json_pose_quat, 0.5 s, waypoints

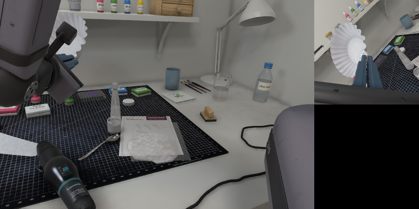R 594 -223 224, 41 -90 -14, -63 -17 -75, 4. Camera 209 214 356, 30 -87 -40, -93 -35 5
{"arm": {"position": [0.594, -0.223, 0.224], "rotation": [0.092, 0.403, -0.637, 0.650], "gripper": 0.004}}

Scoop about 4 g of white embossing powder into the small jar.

{"arm": {"position": [0.609, -0.220, 0.202], "rotation": [-0.088, 0.221, -0.675, 0.698], "gripper": 0.005}}
